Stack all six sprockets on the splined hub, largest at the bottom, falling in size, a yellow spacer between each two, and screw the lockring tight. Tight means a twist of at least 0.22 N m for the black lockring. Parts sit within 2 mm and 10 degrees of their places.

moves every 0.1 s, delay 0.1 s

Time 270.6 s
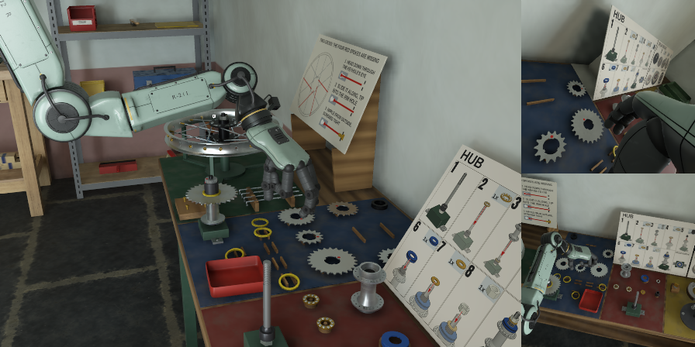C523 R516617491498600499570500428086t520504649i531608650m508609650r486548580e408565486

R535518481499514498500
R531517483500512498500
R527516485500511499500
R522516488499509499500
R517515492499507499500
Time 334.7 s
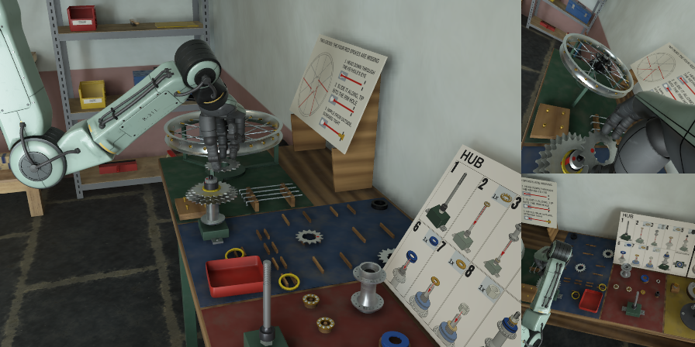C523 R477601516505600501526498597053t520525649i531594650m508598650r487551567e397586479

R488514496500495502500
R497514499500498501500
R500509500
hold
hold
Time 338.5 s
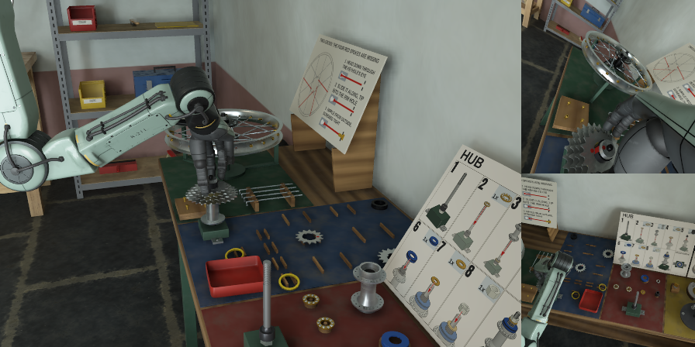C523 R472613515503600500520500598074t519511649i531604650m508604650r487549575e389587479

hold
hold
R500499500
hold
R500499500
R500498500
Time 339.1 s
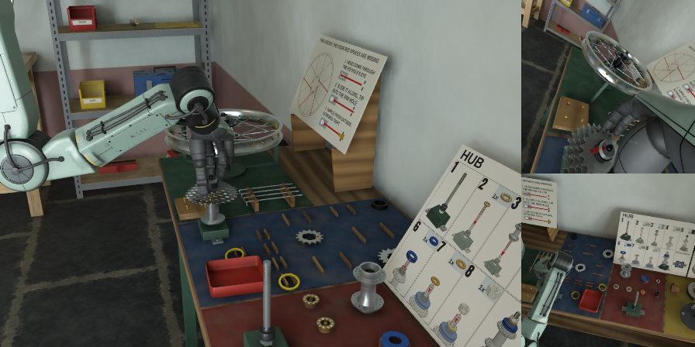C523 R472613515503600500520500598080t519507649i531605650m508606650r487549579e390587479

R500494500
R500491500
R500494500
hold
hold
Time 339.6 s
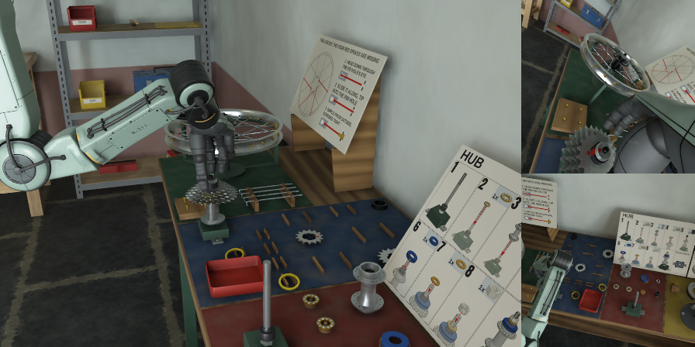C523 R472610515504600500520500598080t519507649i531605650m508606650r487549579e391587479

R501488498501502500500t500501500i500499500m500498500
R503478493502505500500t500505500i500495500m500495500
R509483481504512501500t500508500i500492500m500492500
R515495470507521502500t500511500i500490500m500490500
R517511463508526501500t500510500i500489500m500489500
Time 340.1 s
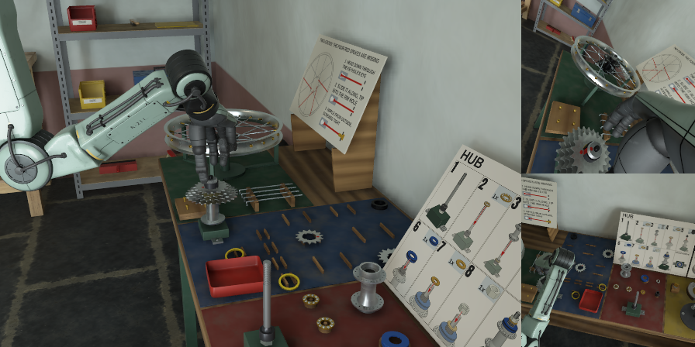C523 R474604511503600503529497596071t520511649i531601650m508601650r487549579e392587478

R517526461508526500500t500510500i500489500m500489500
R516535464508525499500t500509500i500489500m500489500
R514539468507523499500t500509500i500495500m500495500
R511539474505519499500t500503500i500495500m500495500
R509536480503515498500t500503500i500497500
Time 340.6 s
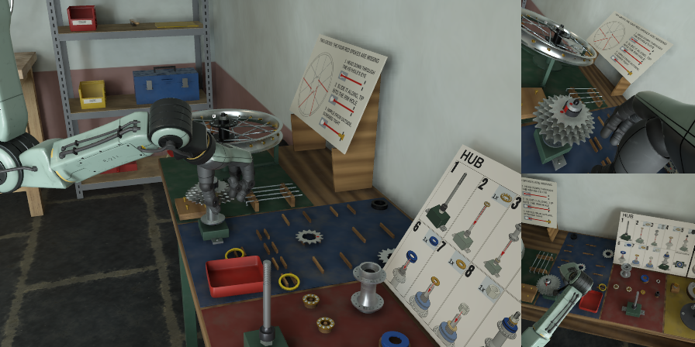C523 R483617492506598517568483571040t520526649i531585650m508585650r487549579e381587478

R505530487501509498500t500502500m500498500
R502523493500505498500t501511498i500494499m500495499r500500498
R500514498t500502500i500499500m500499500r500500501
R500505500i500501500r500500501
hold
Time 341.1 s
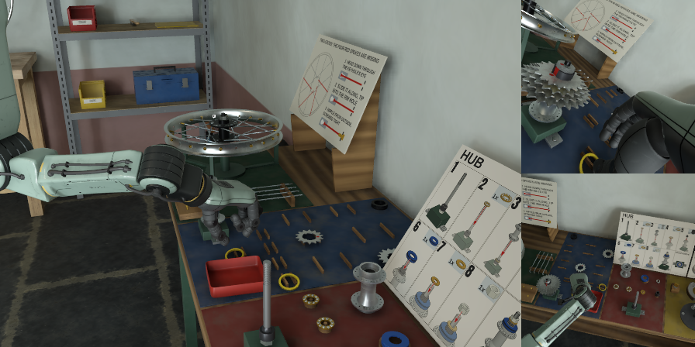C523 R486631486511597520578479558027t520534648i531579650m508580649r487549579e377587479

hold
R500505499m500501500
R499511499
R499513498
R499512498500501500500
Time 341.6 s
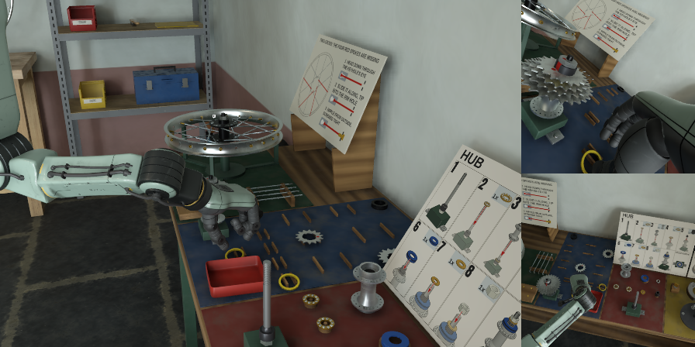C523 R486634486512597519578479559033t520530649i531582650m508582650r487549580e377587479

R500512500
R501511501
R501508501
R501504501
R500503501
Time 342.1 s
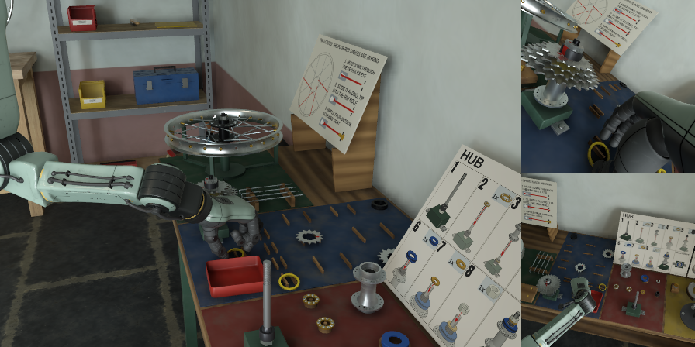C523 R486640486512597519579479558033t520530649i531582650m508582650r487549580e377587479

R500502501
hold
R500501500
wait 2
Rt500504500i500497500m500497500
Rt500506500i500495500m500495500
Ri500495500
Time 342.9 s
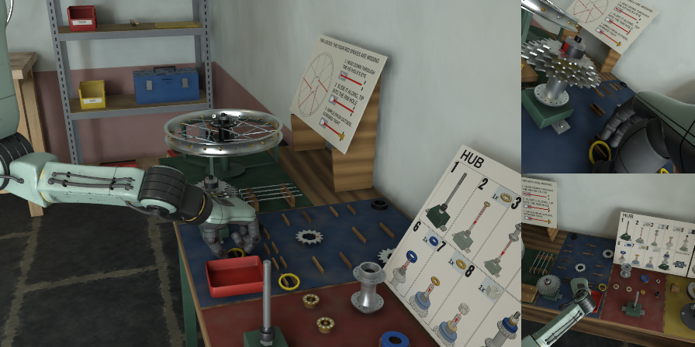C523 R486641486512597519579479558032t520531649i531582650m508582650r487549580e377587479

Rt500505500i500495500m500495500
R500500500t500505500i500495500m501500500
Rt500505500i500494500
Rt500506500i500494500m500501500
Rt500501500i500493500
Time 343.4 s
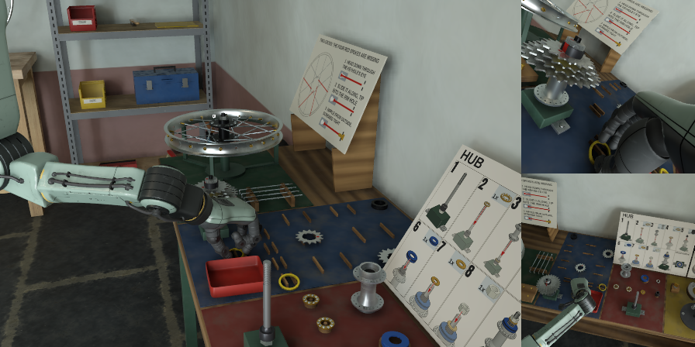C523 R486641486512597519579479558019t520538649i531575650m509578650r487549580e377587479

Rt500503499i500498499m499499500
Rt500507498i499496498m500497499r500500499
Rt500511497i499495498m500495499r500500496
Rm500496499
Rr500500496
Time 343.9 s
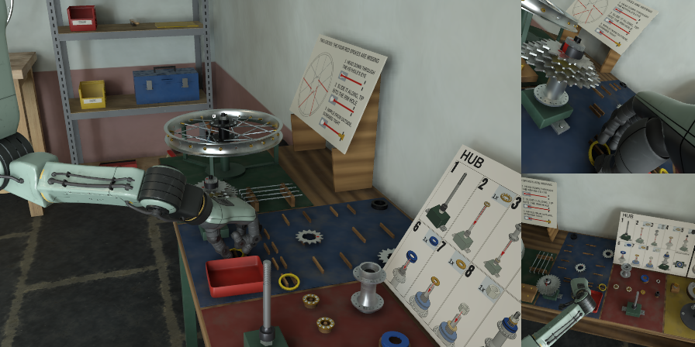C523 R486640486512597519579479558018t520539649i531573650m508577650r487549579e377587479

Rt501511497m500496498r500500497
R500501500r500500497
R500500500r500500497
Rr500501497
hold
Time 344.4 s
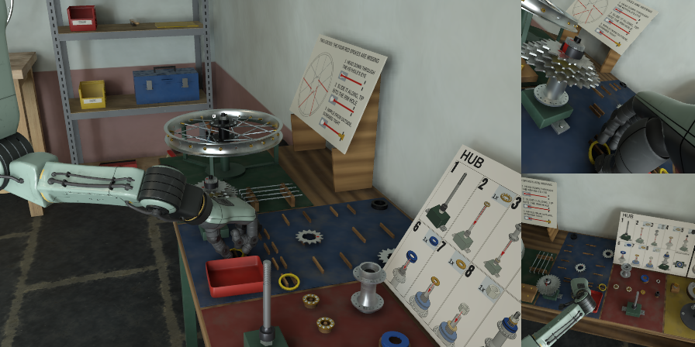C523 R486640486512597519579479558017t519539649i532573651m508577650r487549573e377587479

R500499500r500501497
hold
Ri498494498r500501497
hold
R500498500
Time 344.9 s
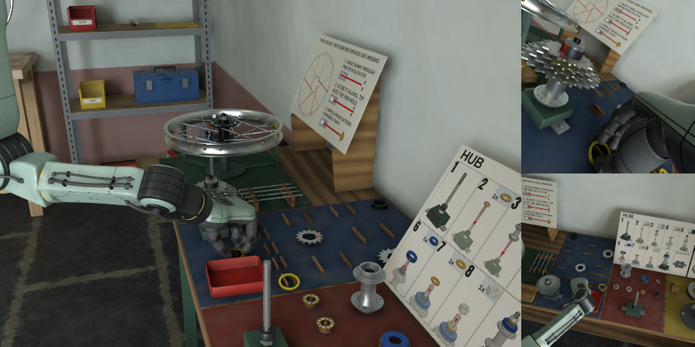C523 R486640486512597519579479558017t519539649i532573651m508577650r487550569e377587479

R500497500
R500495500
R500492500
R500489500
R500486500
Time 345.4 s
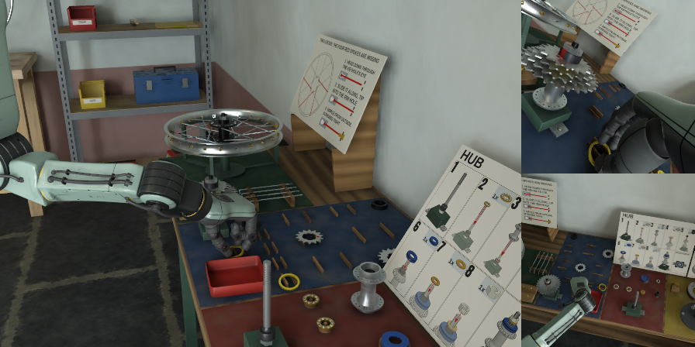C523 R486638486512597519579479558017t519539649i531573651m508577650r487551568e376587479

R500488501
hold
R500499500
hold
hold
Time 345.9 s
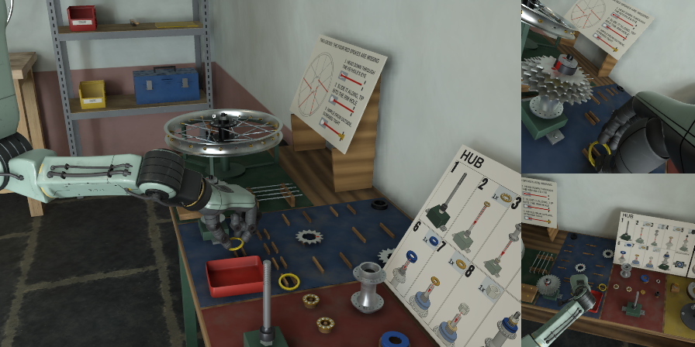C523 R486633486512597519579479558017t519539649i531573651m508577650r487551568e376587479

R500490501
R499480503
R497472506499500501500
R495467511498499502500
R493462518497499503500
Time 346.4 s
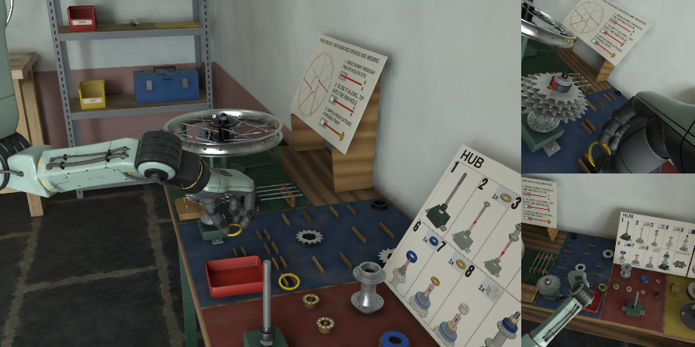C523 R485624488511598518579480558017t519539649i531573651m508577650r487551568e376587479

R491460525497500504500
R488461531496500504500
R486465534495499505500
R486472537495499506500
R486481537495499506500
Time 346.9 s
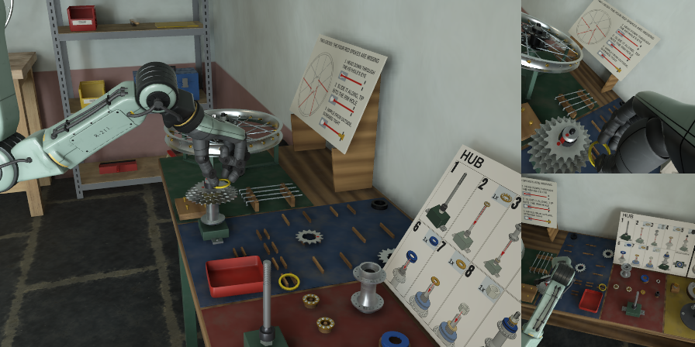C523 R478604503503599510580491560017t519539649i531573651m508577650r487551568e378587478

R488496530496499504500
R491509522498499503500
R495517511499500502500
R499516503
R500509500
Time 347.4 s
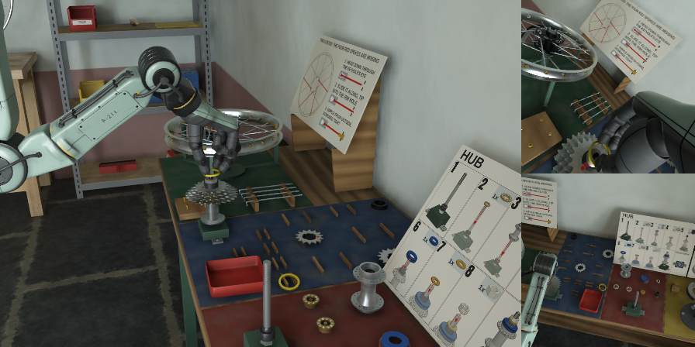C523 R473605515497600503580500560017t519539649i531573651m508577650r487551568e379587478

R500503500
hold
hold
R499501500501500501500
hold
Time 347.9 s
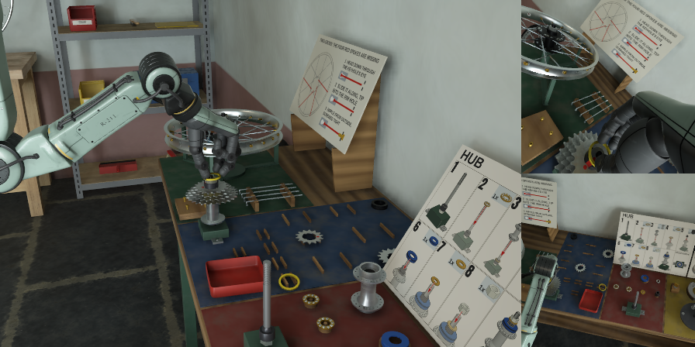C523 R473607515497600504580500561017t519539649i531574651m508577650r487551568e378587477

R500502499
R500504499
R500505500
R500504501
R500502500
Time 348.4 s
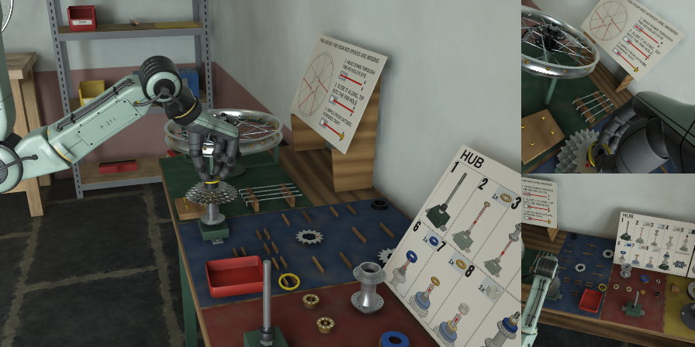C523 R473609515496600505580500561017t519539649i531574651m508577650r487551568e377587477

hold
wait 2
Rt501509497i499495498m500497499r500500501
Rt501503498i500500498m500500499r500499505
Rt500495499i500506499m500503500r500498510
Rt500492500i500507500m500504500r500498510
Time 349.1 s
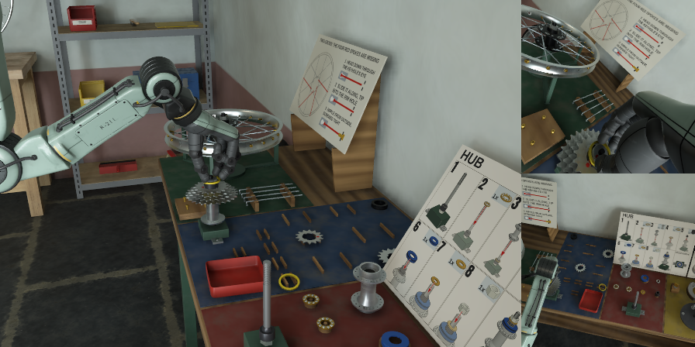C523 R473609515496600505580500561018t519539649i531574650m508577650r487551569e377587477

Ri500507501
Ri500503500r500500503
hold
hold
R499500500
R499501501
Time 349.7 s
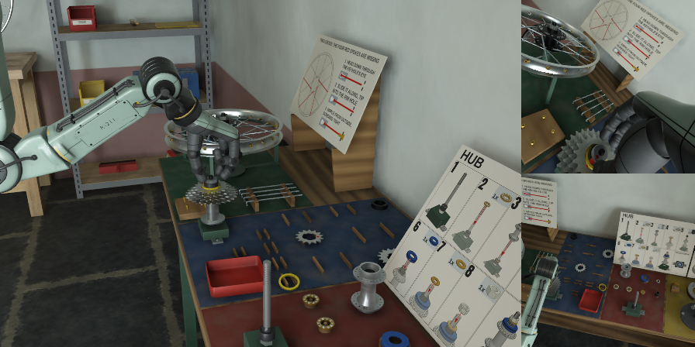C523 R473609515496600505580500561031t519531649i531581650m508581650r487549580e377587477

R498501501499499499500
R497502501496499497500
R497503501496500497500
R498504501
R500504501
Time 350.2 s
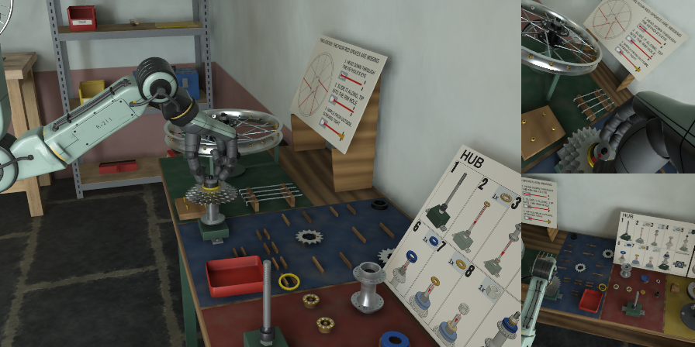C523 R472610515499600501579500561031t519531649i531581650m508581650r487549580e374587477

R500505500
R500504500
hold
R500500500
hold
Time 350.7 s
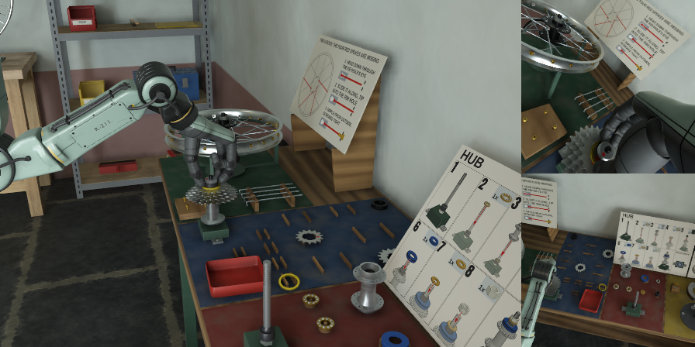C523 R472612515500600500579500561031t519531649i531581650m508581650r487549580e373587476

hold
Rt500497500i500503500m500503500
Rt500493500i500507500m500507500
Rt500490500i500510500m500510500
Rt500490500i500510500m500510500
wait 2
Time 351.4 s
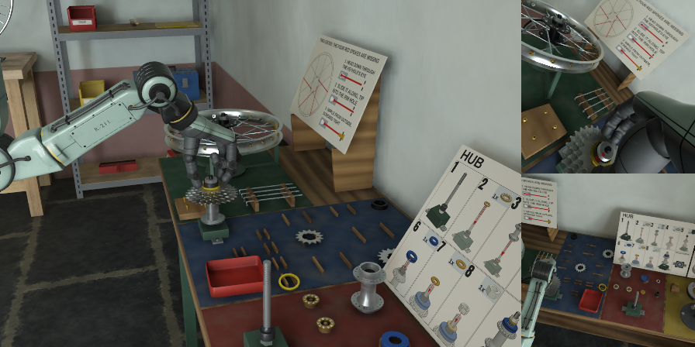C523 R472612515500600501579500561050t519522649i531591650m508591650r487549580e373587476

hold
hold
R500499500
R500498500
R500497500
R500497500
